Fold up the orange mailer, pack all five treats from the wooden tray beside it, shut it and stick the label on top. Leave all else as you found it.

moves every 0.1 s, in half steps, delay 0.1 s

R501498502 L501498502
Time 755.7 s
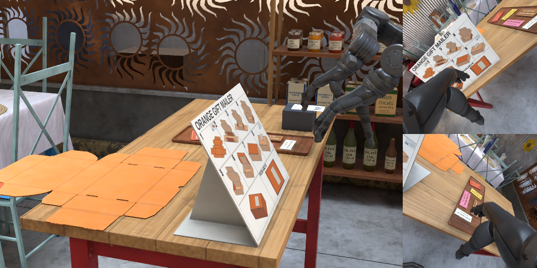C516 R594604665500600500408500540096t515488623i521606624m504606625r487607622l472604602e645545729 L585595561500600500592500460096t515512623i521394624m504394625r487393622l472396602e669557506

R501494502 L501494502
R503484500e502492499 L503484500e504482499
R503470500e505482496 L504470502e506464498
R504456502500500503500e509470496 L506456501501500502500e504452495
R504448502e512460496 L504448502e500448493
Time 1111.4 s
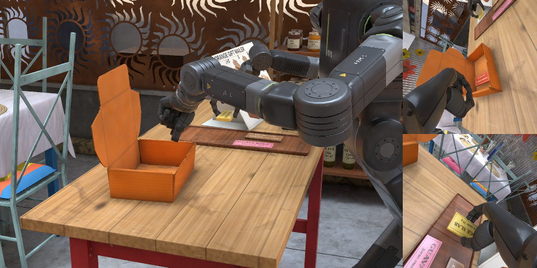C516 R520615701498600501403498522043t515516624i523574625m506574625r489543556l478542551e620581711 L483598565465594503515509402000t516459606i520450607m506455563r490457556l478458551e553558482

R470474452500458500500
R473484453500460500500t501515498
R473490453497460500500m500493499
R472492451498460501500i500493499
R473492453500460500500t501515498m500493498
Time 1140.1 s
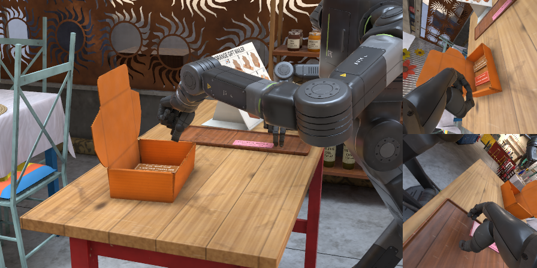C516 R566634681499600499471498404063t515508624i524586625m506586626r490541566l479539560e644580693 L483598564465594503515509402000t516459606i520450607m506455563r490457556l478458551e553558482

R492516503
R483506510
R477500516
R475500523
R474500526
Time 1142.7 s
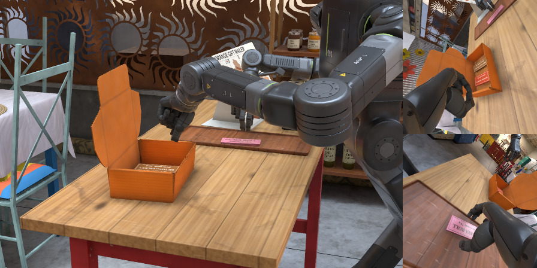C516 R540625694500600498471498404063t515508625i524586625m506586626r490541566l479539560e618582711 L483598565465594503515509402000t516459606i520450607m506455563r490457556l478458551e553558482

R481538481500480500500
R481544481500480500500
R486540488500486500500
R494532492
R498526497
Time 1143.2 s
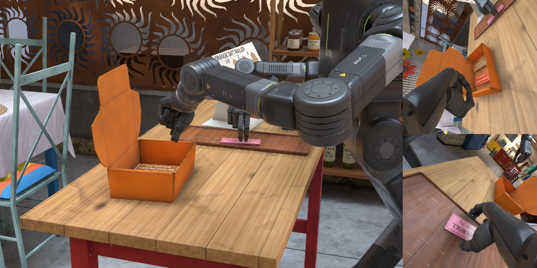C516 R536634691500600498484498401063t515508625i524586625m506586626r490541566l479539560e612584711 L482598565465594503515509402000t516459606i520450607m506455563r490457556l478458551e553558482

hold
R502504499
hold
hold
R499498498t500505500i500495500m500495500
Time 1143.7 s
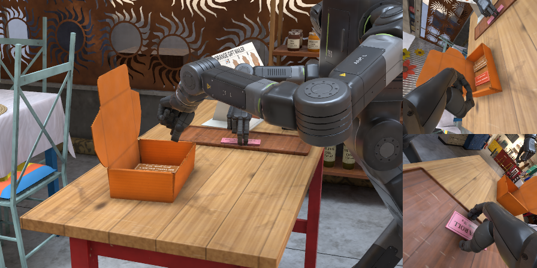C516 R536636691500600498484498401063t515508624i524586625m506585625r490541566l479539560e612584711 L483598565465594503515509402000t516459606i520450607m506455563r490457556l478458551e553558482

hold
Ri500495500m500495500
Rt500504500i500495500m500495500
Rt500504500i500495500m500495500
Rt500504500i500495500m500495500
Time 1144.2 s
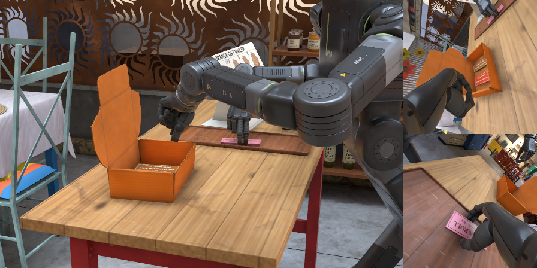C516 R536636691500600498484498401050t515513624i524578625m506578626r490541566l479539560e612584711 L483598565465594503515509402000t516459606i520450607m506455563r490457556l478458551e553558482

Rt500504500i500495500m500495500
Rt500499500i500495500m501500500
Rt500507500i500498500m500497499l500500499
Rt501516498i499495499m500494498r500500497l500500497
Rt502523496i499492498m500490497
Rr500500497l501500497
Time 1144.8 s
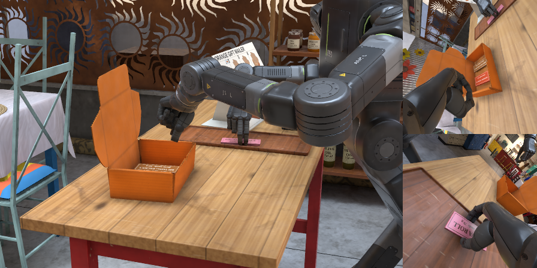C516 R536636691500600498484498401045t515515625i523575625m506575625r490540563l479539558e612584711 L483598565465594503515509402000t516459606i520450607m506455563r490457556l478458551e553558482

Rt501522496i499489498m500488497r500500497l501501498
Rt501521496l501501498
Rr500500497l500500498
R502498499l500500498
Rr500501497l500500498
hold
Rr500501498l500501498
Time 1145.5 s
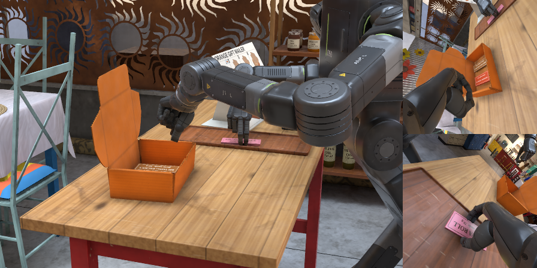C516 R536636691500600498484498401045t515515624i523575625m507575625r490541558l478541553e612584711 L483598565465594503515509402000t516459606i520450607m506455563r490457556l478458551e553558482

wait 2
R500490497r500501499l500501499
R500480497
R499464498
R500452500
R499436498
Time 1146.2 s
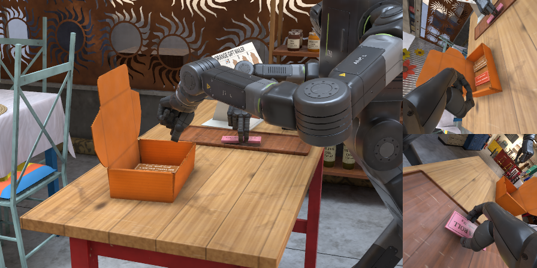C516 R536632691500600498484498401045t515515624i523575625m507575625r490542556l478542551e612583712 L483598565465594503515509402000t516459606i520450607m506455563r490457556l478458551e553558482

R500432497
R499452498
hold
hold
hold
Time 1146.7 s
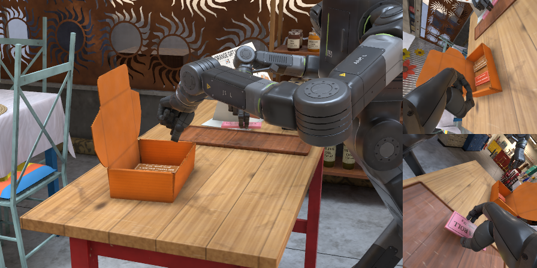C516 R536621691500600498484498401045t515515624i523575625m507575625r490542556l478542551e612580714 L483598565465594503515509402000t516459606i520450607m506455563r490457556l478458551e553558482

R483468480
R465442459t501519497i499491499m499490498r499501499
R445440438t501517498
R435456428500502500500m499491498
R430472420t501516498i500492499
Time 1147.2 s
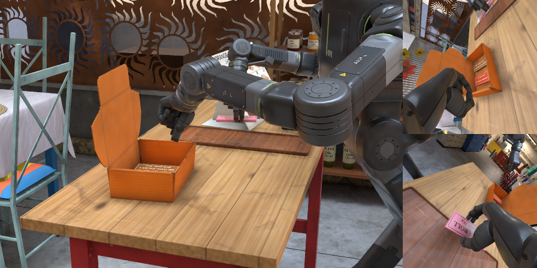C516 R529613682500600498484498401045t515515625i523575626m506575626r490543556l478542551e601578718 L483598565465594503515509402000t516459606i520450607m506455563r490457556l478458551e553558482

R423480415498502501500m500492498e407508498
R421488412498502501500t501516498e399518484
R421490412i499493499
R423494410498502501500t501515498
R423496410
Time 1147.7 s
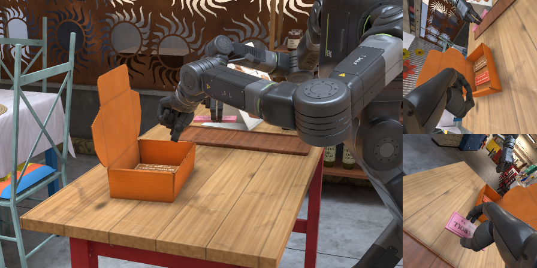C516 R510609662501600498482498402045t515514625i524575626m506575626r490543556l478542551e576582714 L482598565465594503515509402000t516459606i520450607m506455563r490457556l478458551e552558482

R423498408
R423498408
R424498409
R421498409501502502500
R423498410
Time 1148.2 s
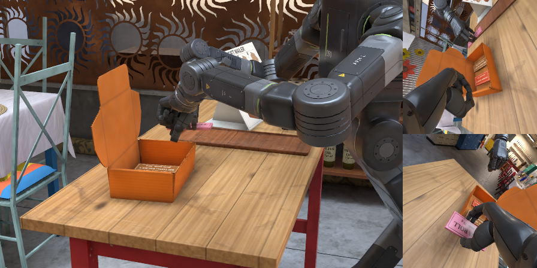C516 R490609640501600498482498402045t515514625i523575626m506575626r490543556l478542551e553587697 L482598564465594503515509402000t516459606i520450607m506455563r490457556l478458551e552558482

R425500411
R433508418
R441520429
R459542451
R476562470
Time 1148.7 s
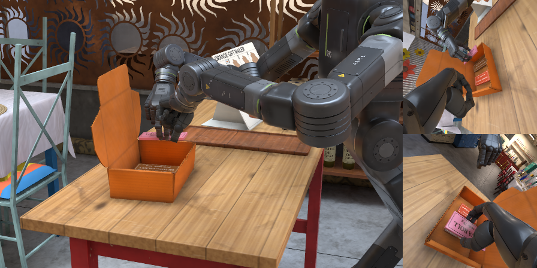C516 R473612621501600499481499402045t515514625i523575626m506575626r490543556l478542551e539586680 L482598564465594503515509402000t516459606i520450607m506455563r490457556l478458551e553558482

R492578486
R499580496
R502566499
R503546500
R503524500
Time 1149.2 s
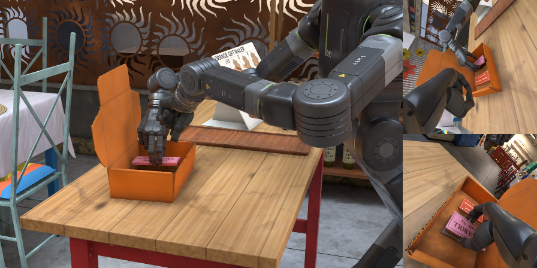C516 R471630618501600498481499402045t515514625i523575626m506575626r490543556l478542551e541590677 L482598564465594503515509402000t516459606i520450607m506455563r490457556l478458551e553558482

hold
hold
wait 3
R502498503
hold
hold
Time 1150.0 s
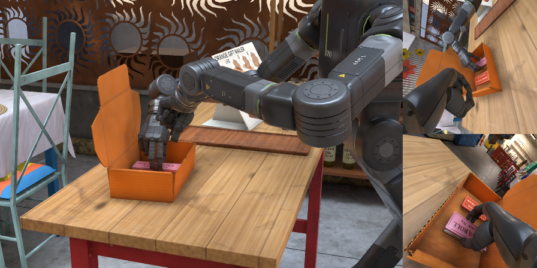C516 R471632619500600498481498402045t515514625i523575626m506575626r490543556l478542551e542591677 L482598564465594503515509402000t516459606i520450607m506455563r490457556l478458551e553558482

hold
Rt500507499i500497499m500496499
Rt500499500i500499500m500499500
Ri500501500m500501500
Rt500499500i500502500m500502500
Rt500499500i500503500m500503500
Rt500498500i500503500m500503500
Rt500493500i500509500m500509500r500499504l501498502
Rt500495500l500499503
Rt500498500r500498507l501498505
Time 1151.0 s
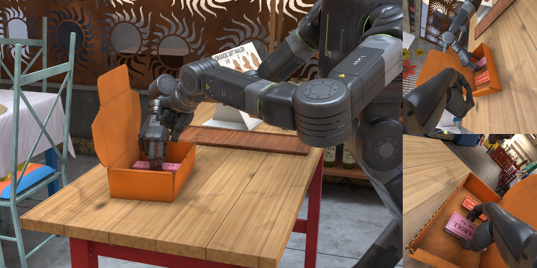C516 R471632619500600498481498402059t515508625i524582626m506582626r490542558l478541552e542591677 L482598564465594503515509402000t516459606i520450607m506455563r490457556l478458551e553558482

Rl500499503
Rr500501503
R502496499r500500502l500500502
R503476500r500500502
R504440499500502500500r500499503
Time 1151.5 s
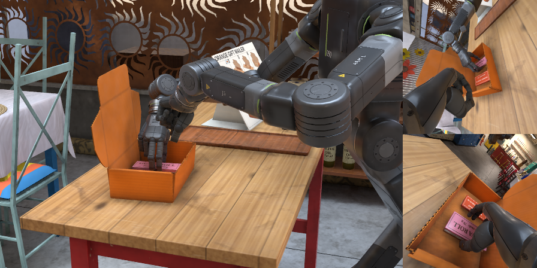C516 R471631619500600498481498402063t515508625i524586626m506586626r490541564l478540557e542590677 L482598564465594503515509402000t516459606i520450607m506455563r490457556l478458551e553558482

R510414503498506501500l501500502
R518412504497512502500
R529422506494518502500e519506523
R540432508491526504500l500499501
R549440509488532504500
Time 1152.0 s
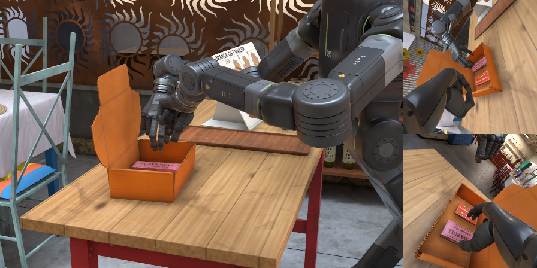C516 R475613619498600496472495404063t515508625i524586626m506586626r490540566l479540559e544590683 L482598564465594503515509402000t516459606i520450607m506455563r490457556l478458551e553559482

R553444508488534504500
R554446510488536504500
R554446510488536504500
R545458507491530504500
R525476504494516502500
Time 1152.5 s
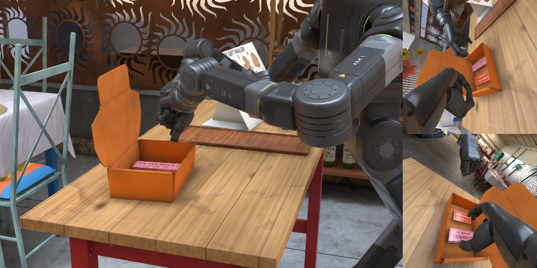C516 R487599621491599487445484418063t515508625i524586626m506586626r490540566l478539560e556594690 L482598564465594503515509402000t516459606i520450607m506455563r490457556l478458551e553559482

hold
hold
hold
Lt503486491i503513492
Lt503487495i501510498m500501503
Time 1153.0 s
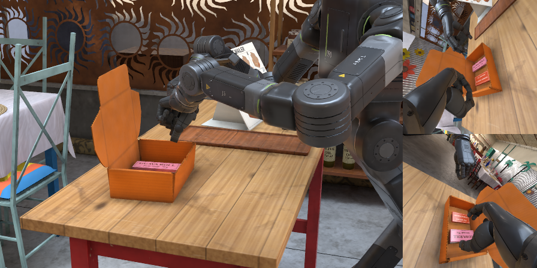C516 R489598622490598486442483421063t515508625i524586626m506586626r490540566l478539560e557594690 L482598564465594503515509402000t516459606i520450607m506455563r490457556l478458551e552559482

Lt502503511i499491514m499503520r500501501l500500501
Lt499529519i499464520m498485550r500500503
Lt498547515i500448513m500453556r500501504l501502505
Lt496545506i505458502m501443539r500502507l501503507
Lt499527498i505479496m502454513r500501504l500501504
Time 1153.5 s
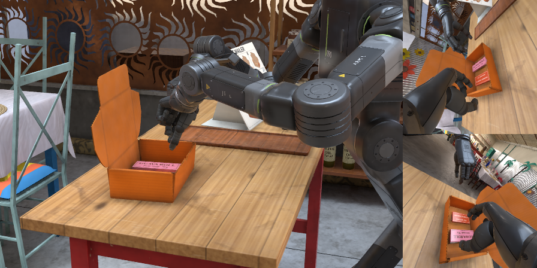C516 R489598622490598486442483420063t515508625i524586626m506586626r490540566l478539560e557594690 L482598564465594503515509402061t515494626i519407628m505429621r490458560l479459554e552559482

Lt501511497i504493498m501478501l500500502
Lt501504499m500489499r500500502l500500502
hold
hold
Lr500501501e505520506
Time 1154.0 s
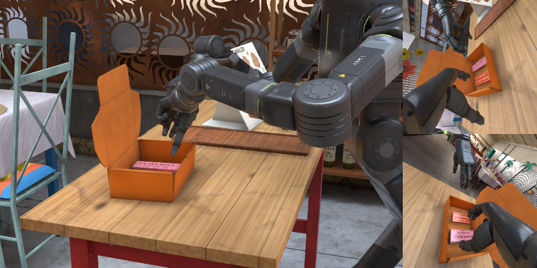C516 R489598622490598486442483420063t515508625i524586626m506586626r490540566l478539560e557594690 L482598564465594503515509402096t515512623i524394624m506394625r490459565l478461559e552559482

Lr500501501e508538514
Le510548517
Lr500500501e509544519
hold
hold
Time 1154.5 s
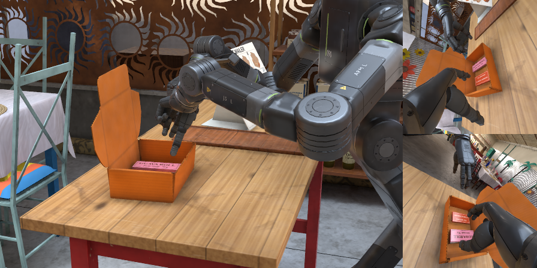C516 R489598622490598486442483420063t515508625i524586626m506586626r490540566l478539560e557594690 L482598564465594503515509402096t515512623i524394624m506393625r490460566l478461559e554568486

hold
hold
R502498499e496488515
Re489468540
Re485450558
Re485442561
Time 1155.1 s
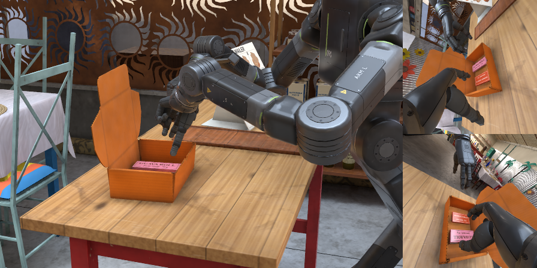C516 R489598621490599486442483420063t515508625i524586626m506586626r490540566l478539560e556589697 L482598564465594503515509402096t515512623i524394624m506393625r490460566l478461559e554568486

R503498500e486438555
Re485438548
R503498500e488448538
Re494470522
hold
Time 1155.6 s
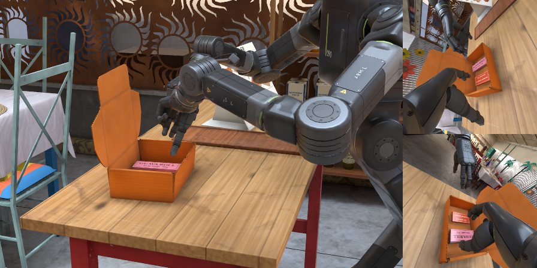C516 R489598622490599486442483420063t515508625i524586626m506586626r490540566l478539560e552576707 L482598564465594503515509402096t515512623i524394624m506393625r490460566l478461559e554568486

hold
hold
R490496517489512495500t500504500i500495500m500495500 L485478516504484499500t500495501i500505501m500505500
R479494535480522490500t500509500i500490500m500489500 L465456533510470497500t500490501i500511501m500511500
R474494549475528489500t500511500i500488500m500487500 L453444544512464496500t500489501i500512501m500512500
R474494549473528487500t500510500i500494500m500494499 L453444544512464496500t500487500i500511500m500512500
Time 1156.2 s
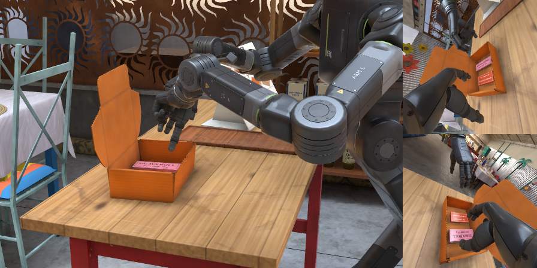C516 R486597625493597478434479428050t515513625i524579626m506578626r490540566l478539560e557576710 L478593568466594503528513405087t515505624i524403626m506401625r490460566l478461559e549567490

R474494549473528487500t500503500i500495500m500495500 L455444543512464496500t500488500i500511500m500512500
R474492546473528487500t500503500i500497500m500498500 L456444542513464498500t500488500i500511500m500512500
R476494545473530487500t500502499m500498499 L455446540513464498500t500487500i500511500m500512500
R476494545473530487500t501512498i499493499m500494498r500500498l501501498 L455446540513462498500t500488500i500511500m500512500
R476494545473528487500t500502500i500499500m500499500r501500500l501500500 L455446540512462496500t500490500i500507500m500510500
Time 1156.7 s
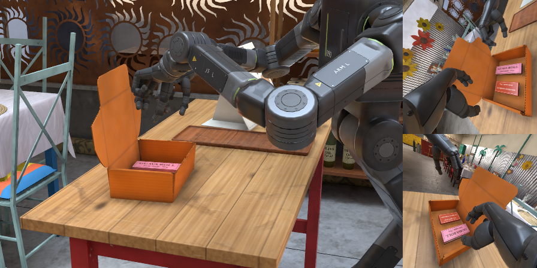C516 R480596637495590457416473452035t515521624i524571626m506571625r490540566l478539560e564575715 L466580579469595503556521420050t515486624i524421626m506420625r490460566l478461559e539564503

R476494545475528489500i500501500m500501501 L453444541512464496500t500498500i500506500m500505500
R476494545473528487500m500503501r500500501l500500501 L453444541513464498500t500498500m500503500
R476494545473530487500t500498500 L455444540513464498500t500498499i500503499
R476494545473530487500 L458444541513462498500t501489498i499506499m500506499r500500498l501500499
R477494544475528489500 L457446539512464496500t500499500i500501500m500501500r499500500l501500500
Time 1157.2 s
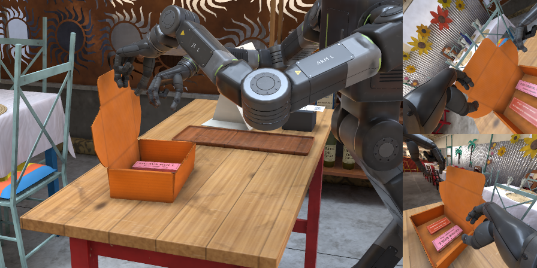C516 R473595648492579439405475481034t515523624i523571625m506571625r490540566l479539560e569575717 L454567590472596504579525444034t515478624i524429625m506428625r490460566l478461559e529558519

R477494544475528489500 L455446540512464496500t500494499i500503500m500503499r500500499l500500499
R476494542473528487500 L455444540510462497500t499504501i500497500m500497500r500500501l500500501
R476494542473530487500 L456444542512462499500i500498500
R476494542473530487500 L458448538512466499500m500498501e482442575
R477494544473530487500 L473464524509478499500e490454547
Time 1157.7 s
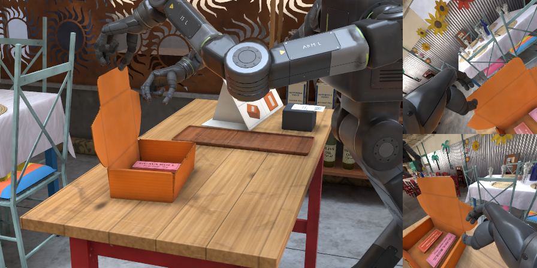C516 R466593658483565426402485510034t515522624i523571625m506571625r490540566l479539560e572576717 L443554601474596505593527474033t515477624i524429625m506429625r490460566l479461559e523546538

R478494541473528487500
R478496541473528487500
R478494541475528489500
R478494541475530489500
R479494540476528488500
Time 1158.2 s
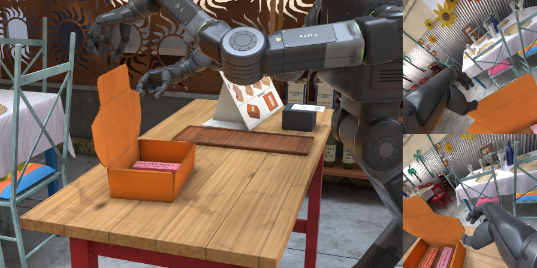C516 R459592669470549418406500535034t515522624i523571625m506571625r490540566l479539560e574578716 L440551603474596506594527481033t515477624i524429625m506429625r490460566l479461560e523543540

R487496527484518492500
hold
hold
R502496496500500500500
hold
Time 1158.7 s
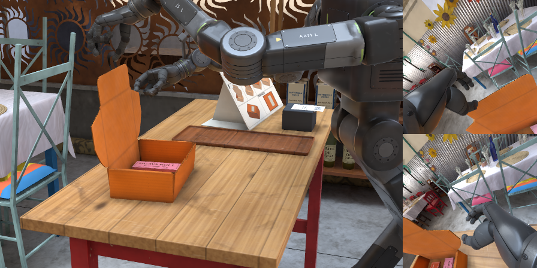C516 R457591674463543417411508544034t515522624i523571625m506571625r490540566l479539560e574579716 L440551603474596506594527481033t515477624i524429625m506429625r490460566l479461560e523543540

hold
R503498498
R502496496 L502496496
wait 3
L503518498t500498500i500502500m500502500e501504494
L505538496t501495499m500502499r500500499e503510483
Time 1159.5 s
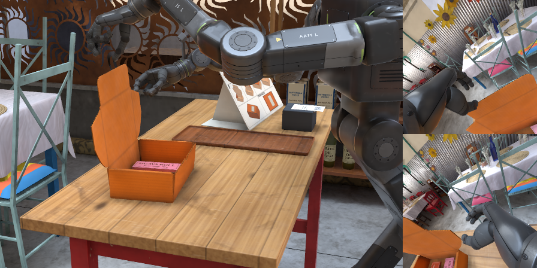C516 R457591673463543417411509544034t515522624i523571625m506571625r490540566l479539560e573579716 L440551603474596506594527481033t515477624i524429625m506429625r490460566l479461560e523543539

R503498498 L504550495t500499500m500501500r500500499e504518482
L504546495r500501500e505522489
L505542496r500500501
L506536498
L504522499
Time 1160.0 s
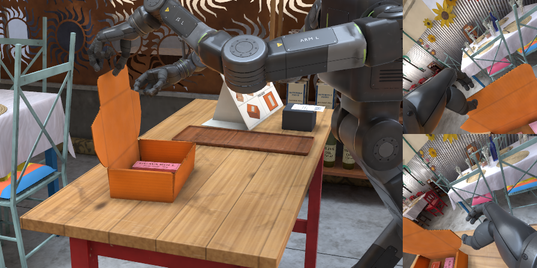C516 R457591673463543417411509544034t515522624i523571625m506571625r490540566l479539560e574579716 L440563602474596505594527481030t515476624i524431625m506430625r490460566l479461560e524549536

hold
hold
hold
Lt500495500i500504500m500505500
hold
Lt500495500i500504500m500505500
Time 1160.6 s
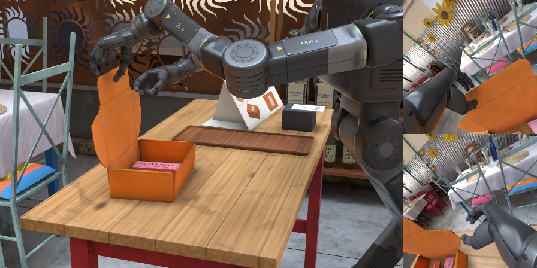C516 R457591673463543417411509544034t515522624i523571625m506571625r490540566l479539560e574579716 L440565602474596506594527481024t515472624i524434625m506434626r490460567l479461560e524549536

Lt500496500i500504500m500505500
Lt500496500i500504500m500505500
Lt500496500i500505500m500505500
Lt500496500i500505500m500506500
Lt500496500i500505500m500506500
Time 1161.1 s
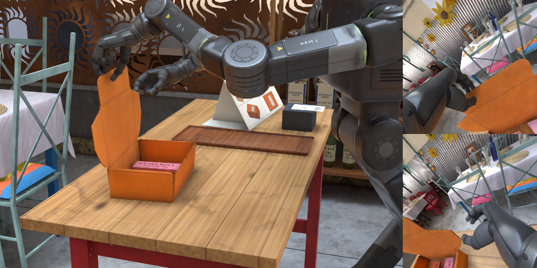C516 R457591673463543417411509544034t515522624i523571625m506571625r490540566l479539560e574579716 L440565602474596506594527481011t515466624i524440625m506441626r490460567l479461560e524549536

Lt500496500i500505500m500506500
Lt500496500i500505500m500506500
Lt500496500i500505500
Lt500499500i500503500m500502499
Lt500495498i499501499m500503498r500500499l500500499
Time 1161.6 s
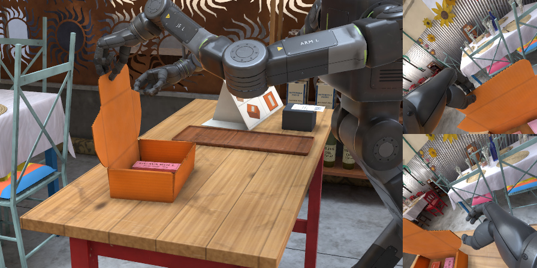C516 R457591673463543417411509544034t515522624i523571625m506571625r490540566l479539560e574579716 L440565602474596506594527481001t515463625i524447626m506447626r490460567l479461560e524549536

Lt501490496i499503498m500505497r500500497l500500497
Lt501488496i499504498m499506497l501500497
Lr500500497
Lm499507497r500500497l501499498
Li499505498r500500497l500500498
L512498496501498509500r500500497l500500498
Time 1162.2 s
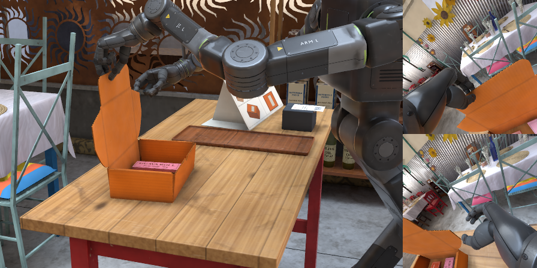C516 R457591673463543417411509544034t515522624i523571625m506571625r490540566l479539560e574579716 L440565602474596506594527481000t515461624i524447625m506448626r490460562l479460556e524549536

L529502492505498524500r500500497l500500498
L543506488507500534500
L549512486508500539500r500499497l500499498
L548522488508500539500
L542530489508500539500
